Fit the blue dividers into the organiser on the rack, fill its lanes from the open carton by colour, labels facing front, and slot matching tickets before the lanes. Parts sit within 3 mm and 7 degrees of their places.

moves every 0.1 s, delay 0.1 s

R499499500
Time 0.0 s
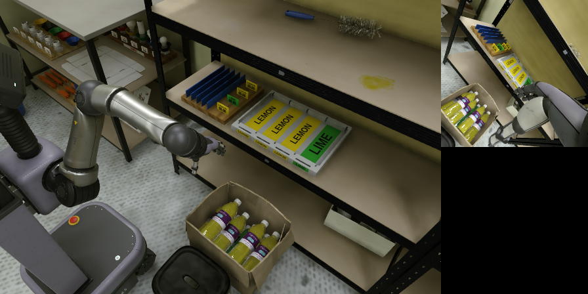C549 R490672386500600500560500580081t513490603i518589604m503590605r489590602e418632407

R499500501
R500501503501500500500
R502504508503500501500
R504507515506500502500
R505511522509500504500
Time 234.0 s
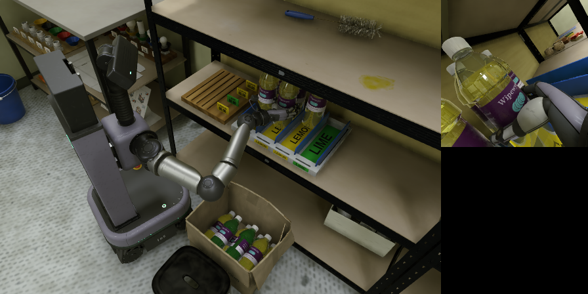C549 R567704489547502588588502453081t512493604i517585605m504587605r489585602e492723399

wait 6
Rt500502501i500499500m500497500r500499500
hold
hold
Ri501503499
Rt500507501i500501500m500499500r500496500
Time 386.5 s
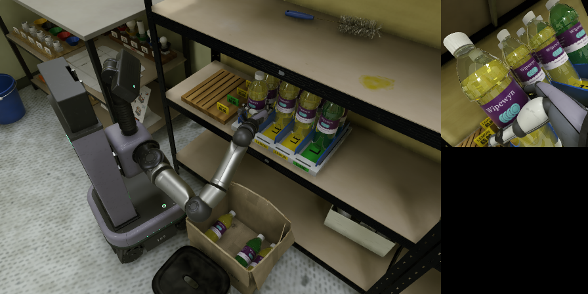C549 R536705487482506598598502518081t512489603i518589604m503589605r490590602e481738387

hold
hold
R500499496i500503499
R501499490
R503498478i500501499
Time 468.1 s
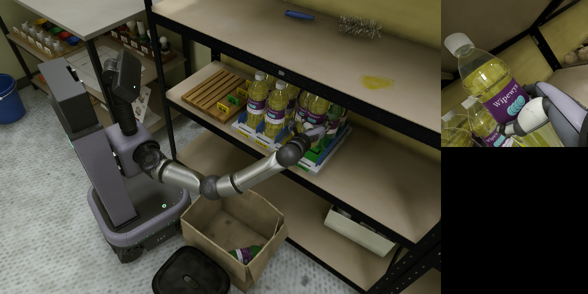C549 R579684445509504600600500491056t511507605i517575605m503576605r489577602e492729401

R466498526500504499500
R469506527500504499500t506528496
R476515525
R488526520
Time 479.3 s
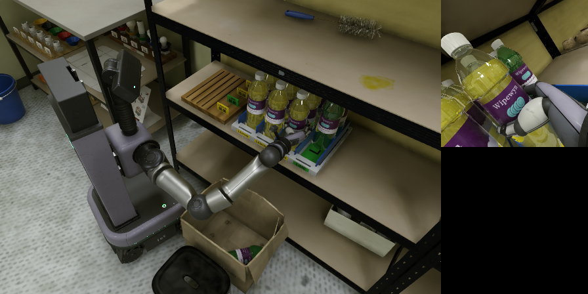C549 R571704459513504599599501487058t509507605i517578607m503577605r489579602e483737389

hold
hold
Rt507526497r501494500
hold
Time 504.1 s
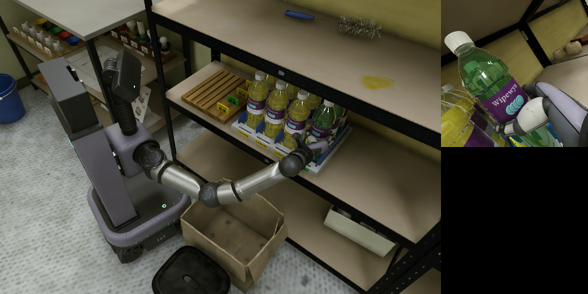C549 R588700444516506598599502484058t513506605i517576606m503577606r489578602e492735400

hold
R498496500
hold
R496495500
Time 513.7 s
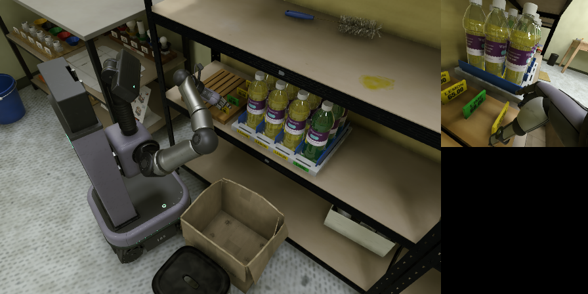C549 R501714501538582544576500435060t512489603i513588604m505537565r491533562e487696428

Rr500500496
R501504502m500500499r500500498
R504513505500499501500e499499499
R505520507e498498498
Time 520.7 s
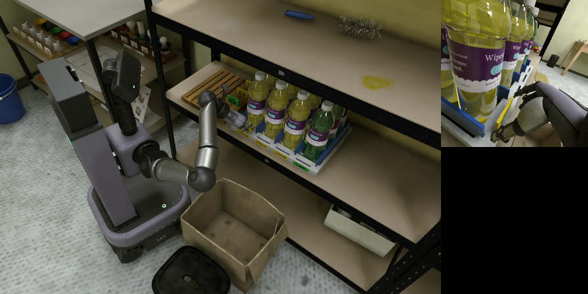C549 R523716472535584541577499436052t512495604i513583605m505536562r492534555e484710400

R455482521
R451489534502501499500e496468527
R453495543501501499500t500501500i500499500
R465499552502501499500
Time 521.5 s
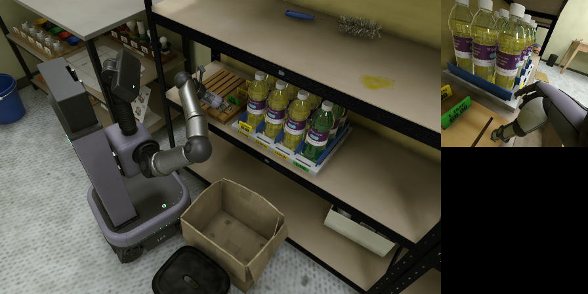C549 R503711494537582543576500435051t513496604i513582605m505536562r492534555e482693419

R529508556e499490547
R522506541e497492533
hold
hold
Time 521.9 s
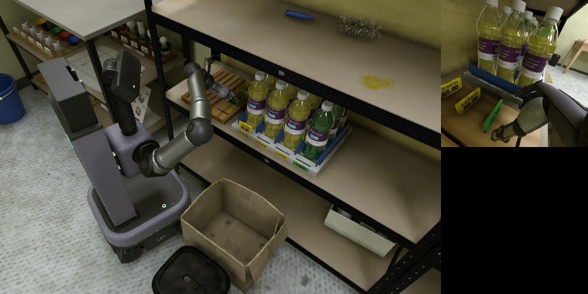C549 R511714513537583543576500435051t513496604i513582605m505536562r492534555e482689436

R502500502
hold
R500499501500500499500
hold
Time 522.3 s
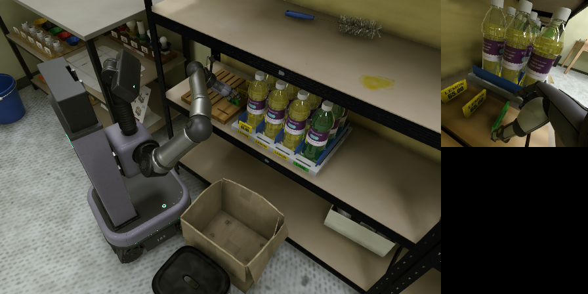C549 R512714514537582543576500435051t513496604i513582605m505536562r492534555e482689436

R499499500
R500504501
R503513504
R505519506
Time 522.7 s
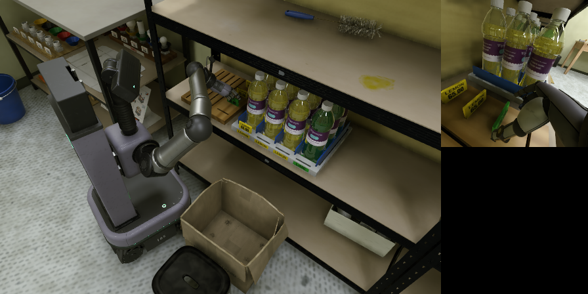C549 R512714514537582543576499435051t513496604i513582605m505536562r492534555e482689436

R505520506
R503515504
R501509503501499500500
hold
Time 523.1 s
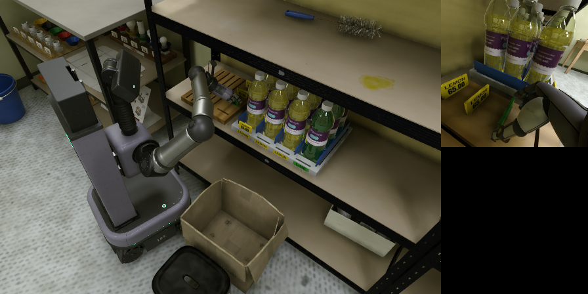C549 R514721516537582544576499436051t513496604i513582605m505536562r492534555e484691438

hold
R499499500500500500500t500505500i500495500
hold
Rt500505500i500495500
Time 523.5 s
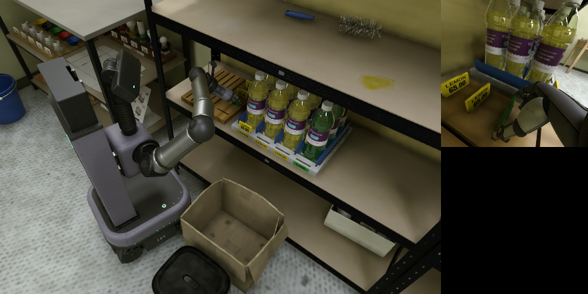C549 R514721516537582544577500436045t513500605i513578605m505536562r492534555e484691437

Rt500505500i500495500
Rt500503500i500497500
Rt500507500i500493500m500500498r500500498
Rt500507500i500493500m500500497
Rt500508500i500492500r500500498
R500493500t500508500i500492500m500500497r500500498
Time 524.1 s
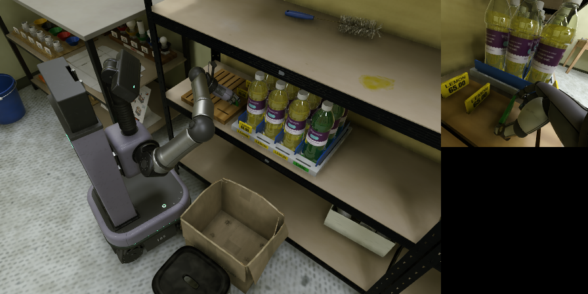C549 R514721516537582544577500436039t512504604i513574605m505536560r492534554e484691437

R500482500m500500497r500500498
R497472497r500500498
R492466492m500500497r500500498
R483468480
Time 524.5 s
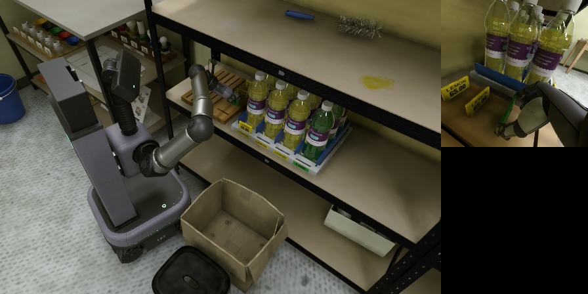C549 R514715515537582544577500436039t512504604i512574605m505536557r492534551e482689437

R472474466r500500498
R466481452
R465486444m500501499r500501498
R477489440
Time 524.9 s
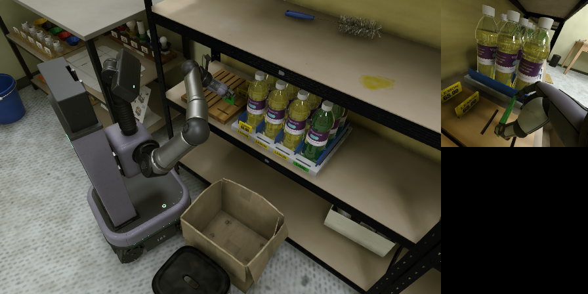C549 R505707505537582544577500436039t512504604i512574605m505536555r492534549e479688425

R495492438
R517495440
R534497444500500501500
R546499449
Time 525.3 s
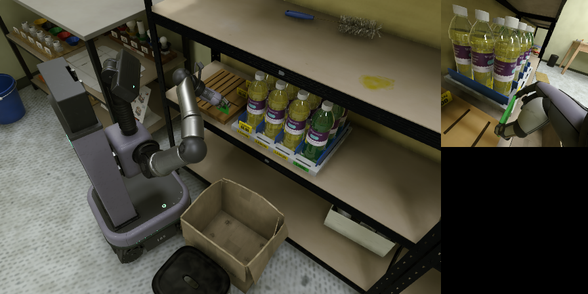C549 R505705485537581545577500436039t512504604i512574605m505537554r492535548e479696409

R551500453
R554500454
R554500454500501500500
R554500454e508535482
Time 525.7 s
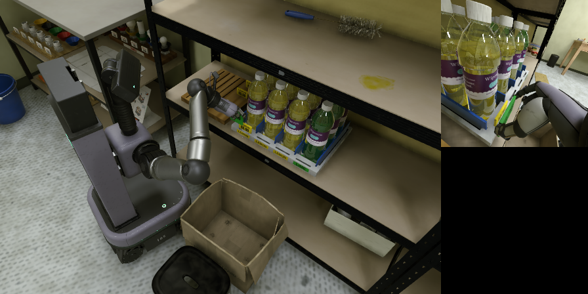C549 R519704471536582545577501436039t512504604i512574605m505537554r492535548e481705401

R554500455e508533486
R554500454500500500500e507530489
R554500454500500501500
R554499454
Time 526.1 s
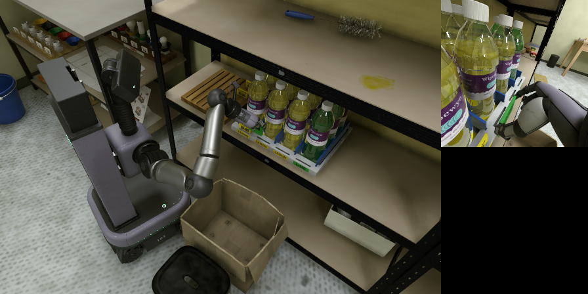C549 R536705457536582545577502436039t512504604i512574605m505537554r492535548e483715396

R554499454501501500500
R555500454
R555501455
R552505460
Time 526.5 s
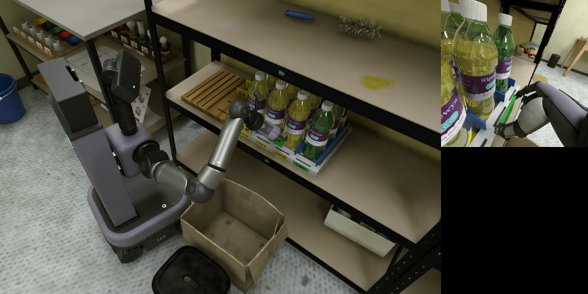C549 R554704442535582546577503436039t512504604i512574605m505537554r492535548e484720394

R547512469500500500500
R541519481
R536525491
R527523497
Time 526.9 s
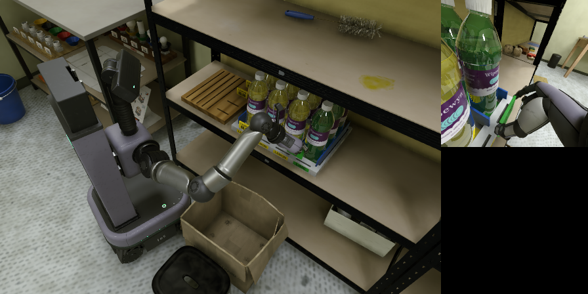C549 R571709430534582546577504436039t512504604i512574605m505537554r492535548e486720396

R516516499
hold
hold
hold
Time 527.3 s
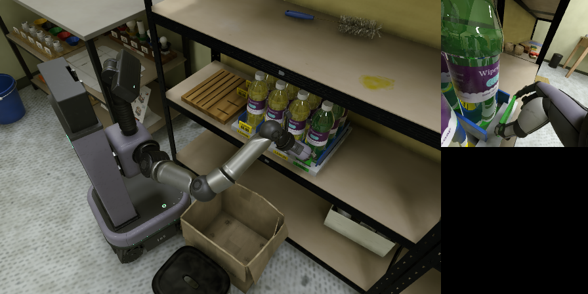C549 R577714429535582546577504436039t512504604i512574605m505537554r492535548e486721397

hold
R500500502
R500502502501500501500
R500503502
R500504501
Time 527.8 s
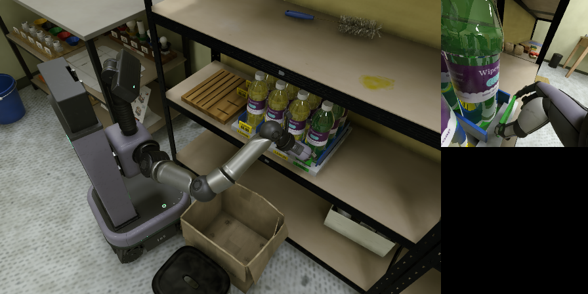C549 R577715430534582546577504436039t512504604i512574605m505537554r492535548e486721397

R500503501
R500503501
R501501500
R501501499
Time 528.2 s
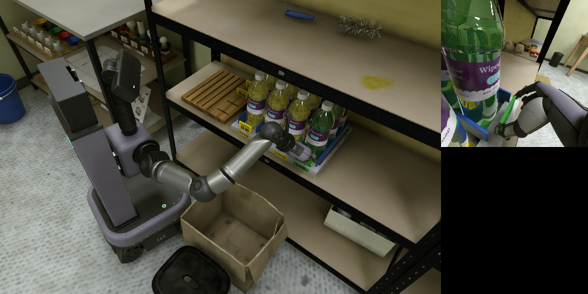C549 R577716430534582547577505436039t512504604i512574605m505537554r492535548e486721396

R501501499500500499500
R500501500499500498500
R499502501498500497500
R498502501497500496500
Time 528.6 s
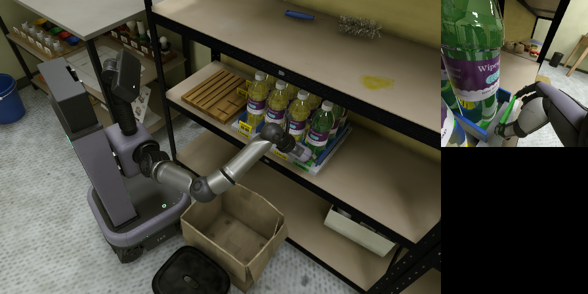C549 R577716429535581547577504436039t512504604i512574605m505537554r492535548e486722396

R498503502497500496500
R498504501
R498503502498500498500
hold
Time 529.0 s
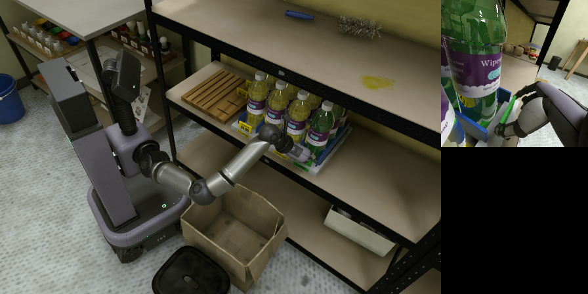C549 R577718430538581544577499436039t512504604i512574605m505537554r492535548e486724394

hold
hold
hold
R500501500
R500504500
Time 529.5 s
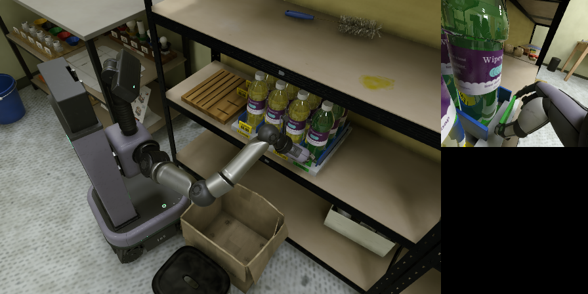C549 R577718430539581543577498436039t512504604i512574605m505537554r492535548e486724394

R500507500
R500507500t500506500i501494500
Rt500502500i500498500
R499502500t500499500i500501500
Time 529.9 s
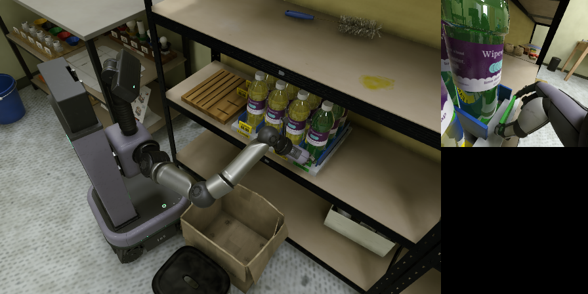C549 R577720430538581543577498436040t512503604i513574605m505537554r492535548e485725394

Rt500498500i500502500
Rt500497500i500504500
Rt500496500i500504500
Rt500494500i500507500m500499504r500499503
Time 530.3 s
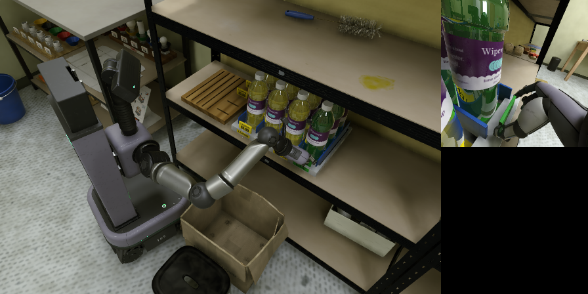C549 R577721430538581543577498436045t512500604i512578605m505537554r492535548e485726393

Rm500500505r500499505
Rm500500505
Rm500500504r500500504
R499498500t501499500m500500503r500500503
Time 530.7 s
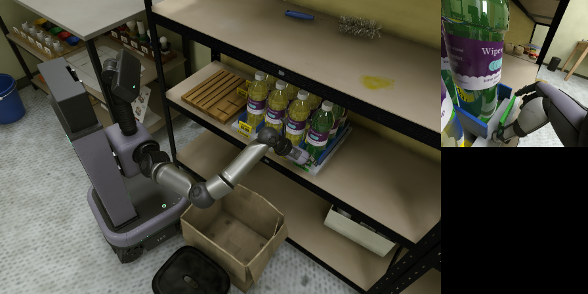C549 R577721430538581543577498436052t512495604i512584605m505537560r492534553e485726393

R497490498
R493481495
R484472495m500500501
R473470498
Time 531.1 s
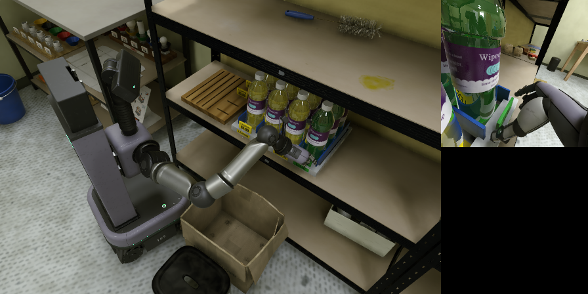C549 R575717428538581543577498436053t513495604i512584605m505537562r492534555e485724393

R461476511
R452484525
R447492537
R445496543e499503498
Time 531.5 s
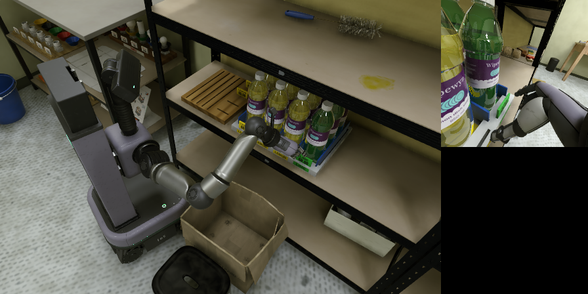C549 R564711432539581543577498436053t513495604i512584605m505537562r492534555e484725392

R444498545500500501500e501500501
R444499545
R444498546
R444498546500500501500
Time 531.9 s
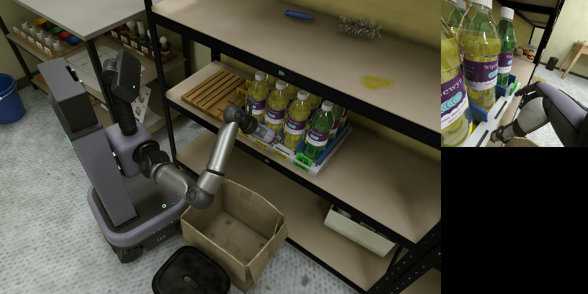C549 R544710448539581543577498436053t513495604i512584605m505537562r492534555e483724392

R444498546
R444499546
R444499545500500501500
R444499545
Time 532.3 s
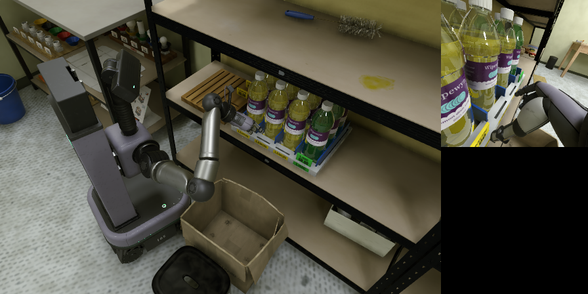C549 R526709463539581544576498435053t513495604i512584605m505537562r492534555e484716397

R445499545500500502500
R446499547t500501500i500499500
R452500551
R461501556
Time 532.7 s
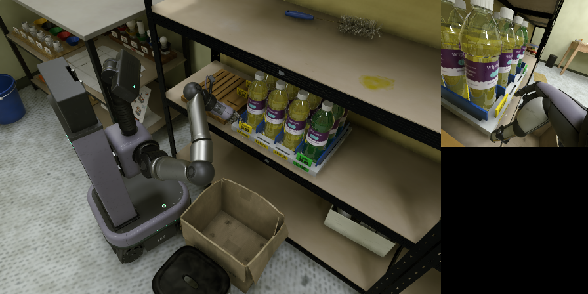C549 R511709476538582543576499435052t513495604i512583605m505537562r492534555e484707403

R479502562
R496504565e496468552
R515505565e496474552
R527506563
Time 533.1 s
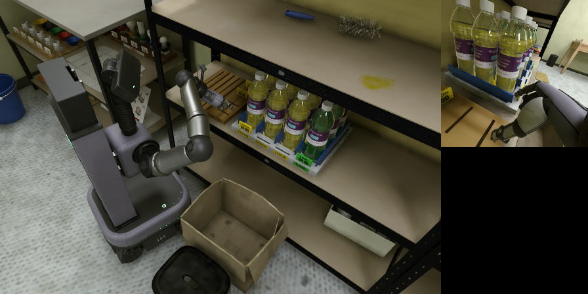C549 R505710498537582543576500435051t513496604i512583605m505537562r492534555e483692423

R535506561
R538506560
R540506560
R538506556
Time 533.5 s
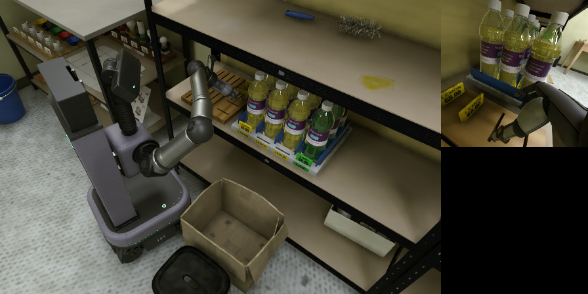C549 R517712517537582543576500435051t513496604i512583605m505537562r492534555e484690440

R528504541
hold
R507500508
hold
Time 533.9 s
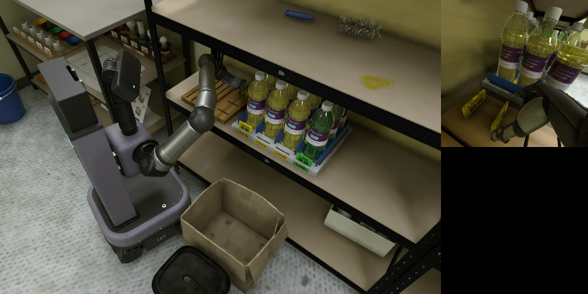C549 R523713527537582543576500435051t513496604i512583605m505537562r492534555e484691449

hold
hold
hold
R501508502
R503517505
